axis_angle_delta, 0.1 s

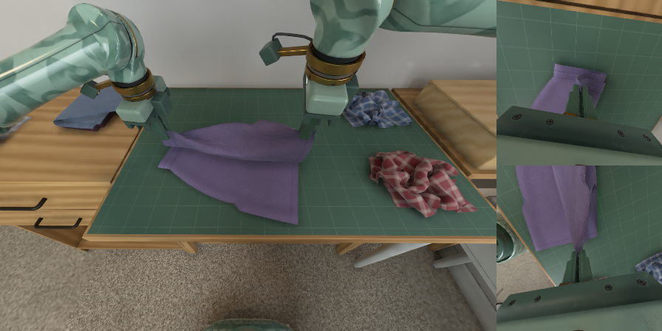R 501 -111 950, 13 -1 -99, 98 -15 13, 3. L 569 206 882, 12 -2 -99, 98 -15 12, 4. Base. Head 0 52. Camera 224 0 1190, 62 0 -78, 0 -100 0

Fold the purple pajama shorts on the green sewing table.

right position: -2.2 0.8 -0.8; rotation: -0.27 -0.96 0.00 2.0; gripper: 0.0
left position: -0.4 0.5 -0.4; rotation: -0.21 -0.98 0.02 2.5; gripper: 0.1
base: 0.0 0.0 0.0
head: 0.0 0.1
